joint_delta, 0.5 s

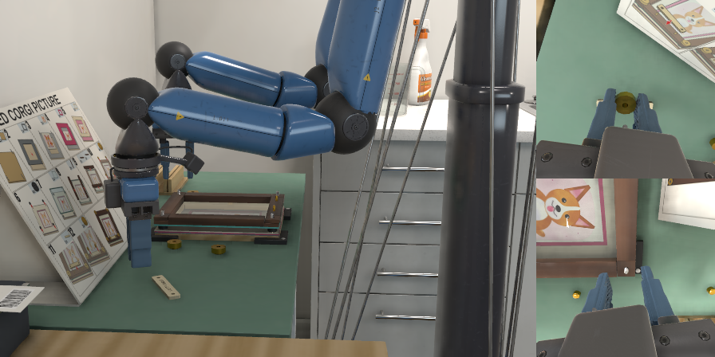R joints -20 9 99 0 -108 -80, 460 -73 89, 0 0 -100, 98 17 0, 37. L joints 20 4 100 0 -103 1, 437 346 59, 0 1 -100, 36 -93 -1, 25. Torso joints 739. Base. Camera 176 1349 418, 7 -97 -23, -100 -7 0

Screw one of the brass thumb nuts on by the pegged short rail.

R652452513497533196505 L402487539503470821488 B500500500
